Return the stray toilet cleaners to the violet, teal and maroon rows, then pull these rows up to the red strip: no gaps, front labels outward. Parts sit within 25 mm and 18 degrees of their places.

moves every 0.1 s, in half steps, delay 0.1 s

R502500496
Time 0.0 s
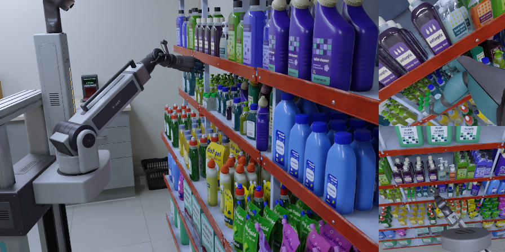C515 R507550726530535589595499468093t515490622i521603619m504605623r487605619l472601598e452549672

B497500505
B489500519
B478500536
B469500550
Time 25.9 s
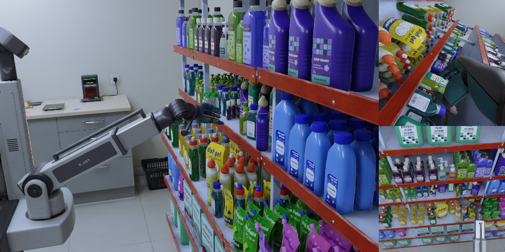C515 R538602648593535507492500600049t515516622i521580623m504580623r487580619l472581606e473591614

R566506557501516497500t500499500i500501500
R560506545500512500500
R551506531500508500500
R530504516
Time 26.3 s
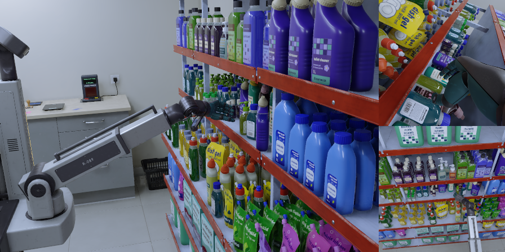C515 R550602658594535499501500600050t515515622i521580623m504580623r487581619l472582606e483592626

hold
hold
hold
R502500499500502500500
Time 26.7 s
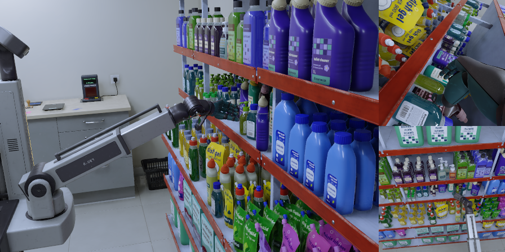C515 R552603659594534498502500600050t515515622i521580623m504580623r487581619l472582606e483592627

hold
R512500500
R528502503
R539504505500502500500
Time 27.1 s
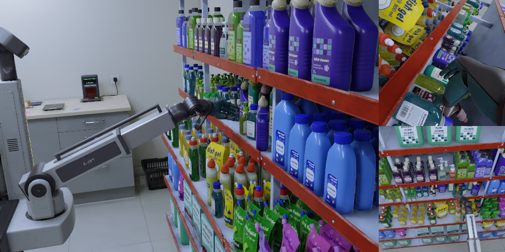C515 R554602659594534497503500600050t515515622i521580623m504580623r487581619l472582606e486592628

R544506505500504500500
R540504503500504500500
R533504500
R522502498502502499500
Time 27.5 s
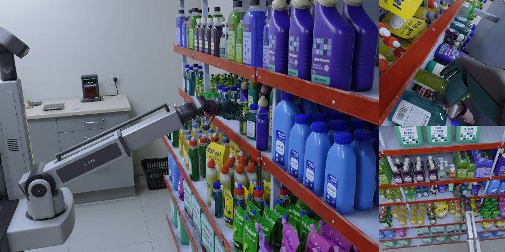C515 R562603660594534495505500600050t515515622i521580623m504580623r487581619l472582606e494592630

R511500498
hold
hold
Rt500503500i500497500m500495500r500496500l500497501
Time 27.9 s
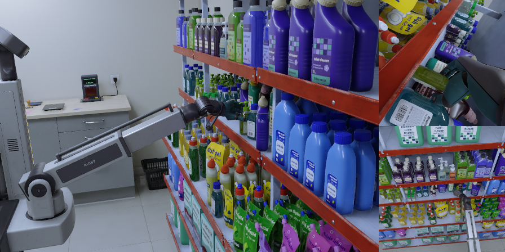C515 R564604660594534494506500600050t515515622i521580623m504580623r487581619l472582606e495593630

Rt500505500i500495500m500494500r500495500l500495501
Rm500494500r500495500
Ri500495500m500494500r500495500l501495501
Ri500495500m500498500r500495500l501495501
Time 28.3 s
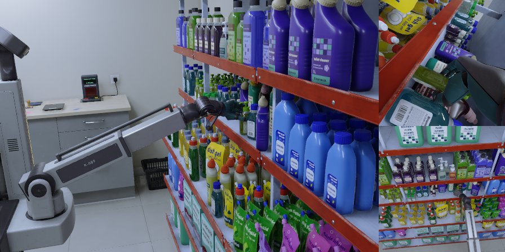C515 R564604660594534494506500600040t515520622i521575623m503574624r487576620l472577607e495593630

Rt500501500i500494500r500495500l500494500
Rt500504500i500494500r500495500
Rt500505500i500499500r500495500l500496500
Rt500505499i500497499m501497499r500494500l500496500
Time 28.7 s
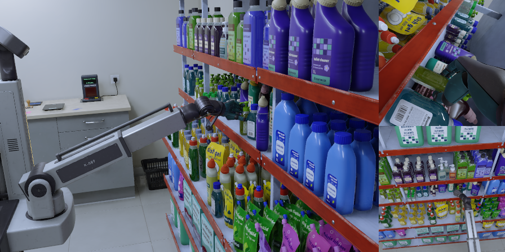C515 R564604660594534494506500600037t515521622i521572623m504573623r487568620l472570608e495593630

Rt501511497i500492498m501495498
Rt502517495i500488498m500493498
Rt502517495i500488498
R501496497t502517495l500499500
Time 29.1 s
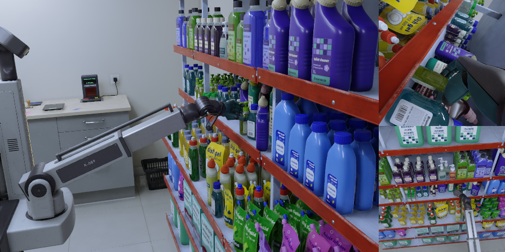C515 R565604660594534494506500600034t515523622i521571623m504571623r487565620l472568608e495593630

R502490499i499488498
R502488499t501516496m501494499
Rt500516496i499487498
hold
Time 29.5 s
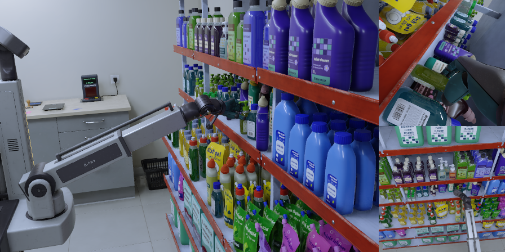C515 R565602660594534494506500600033t517523622i521572623m504571623r487565620l472567608e495591630

hold
hold
R496482500
R489468502
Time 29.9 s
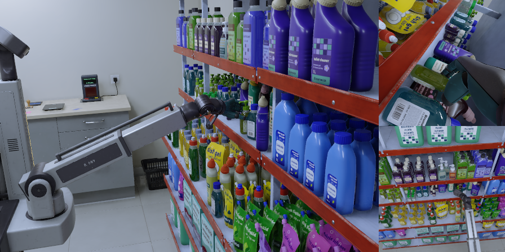C515 R564600660594534495506499600033t517523622i521571623m504571623r487565620l472567608e494590630

R477464505
R466470510
R453482512
R444494510t499516496m500494498
